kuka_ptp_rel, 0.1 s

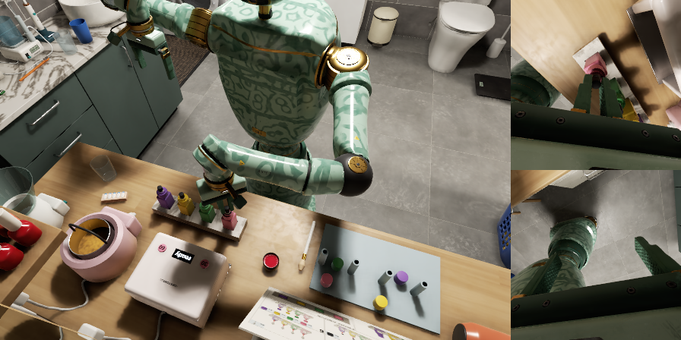R joints 148 74 -98 141 -99 129 -156, 289 -281 284, 0 0 -100, 0 -100 0, 110. L joints 91 30 -77 100 125 -123 -14, 505 121 123, 1 0 -100, 81 -58 0, 13. Torso joints 253. Base. Camera 792 431 805, -50 -36 -79, -54 84 -4

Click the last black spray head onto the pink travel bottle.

L: PTP_REL {A1 -0.11, A2 -0.01, A3 -0.01, A4 -0.02, A5 -0.09, A6 0.06, A7 -0.06}
L: GRIP(24.0)
